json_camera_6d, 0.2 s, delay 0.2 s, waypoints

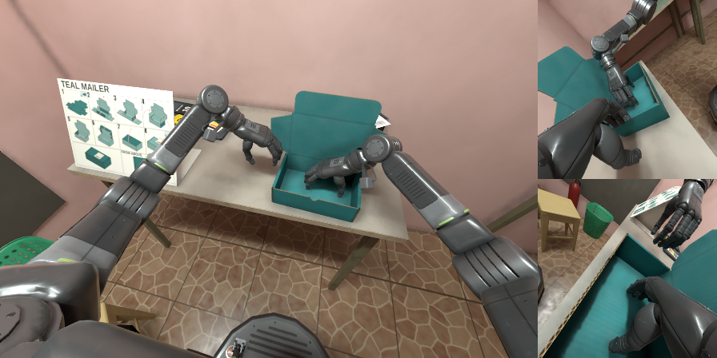R 178 35 679, 2 65 76, -93 -27 25, 89, tips 15 -5 124, 21 99 125, 4 99 125, -12 99 121, -28 99 105. L -18 -56 645, 13 64 76, -98 -2 18, 53, tips 15 -13 124, 21 -81 126, 4 -81 125, -12 -82 122, -27 -84 109. Base. Head 14 46. Camera 1356, -1 -65 -76
{"right": {"position": [0.178, 0.035, 0.679], "rotation": [-0.366, 0.716, -0.595, -0.931, -0.266, 0.251], "gripper": 0.089, "thumb": [0.015, -0.005, 0.124], "index": [0.021, 0.099, 0.125], "middle": [0.004, 0.099, 0.125], "ring": [-0.012, 0.099, 0.121], "little": [-0.028, 0.099, 0.105]}, "left": {"position": [-0.018, -0.056, 0.645], "rotation": [-0.129, 0.771, -0.624, -0.983, -0.018, 0.181], "gripper": 0.053, "thumb": [0.015, -0.013, 0.124], "index": [0.021, -0.081, 0.126], "middle": [0.004, -0.081, 0.125], "ring": [-0.012, -0.082, 0.122], "little": [-0.027, -0.084, 0.109]}, "base": [0.000, 0.000, 0.000], "head": [0.245, 0.801]}

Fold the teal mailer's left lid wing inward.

{"right": {"position": [0.182, 0.046, 0.688], "rotation": [-0.373, 0.706, -0.601, -0.926, -0.247, 0.285], "gripper": 0.085, "thumb": [0.016, -0.005, 0.124], "index": [0.021, 0.098, 0.125], "middle": [0.003, 0.092, 0.128], "ring": [-0.012, 0.100, 0.121], "little": [-0.028, 0.100, 0.105]}, "left": {"position": [-0.058, -0.071, 0.658], "rotation": [0.112, 0.785, -0.609, -0.930, 0.298, 0.213], "gripper": 0.067, "thumb": [0.015, -0.003, 0.124], "index": [0.021, -0.089, 0.126], "middle": [0.004, -0.090, 0.125], "ring": [-0.012, -0.090, 0.122], "little": [-0.027, -0.091, 0.108]}, "base": [0.000, 0.000, 0.000], "head": [0.243, 0.798]}
